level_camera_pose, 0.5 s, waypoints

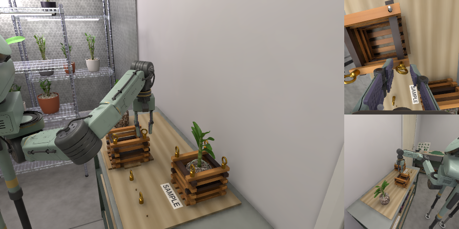R -106 470 890, 0 100 0, 98 0 21, 36. Base. Camera 1454, 1 41 91, 100 -2 0
R474617472500600500598500521036 B500500500

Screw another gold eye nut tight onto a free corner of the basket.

R474617472500600500559500580036
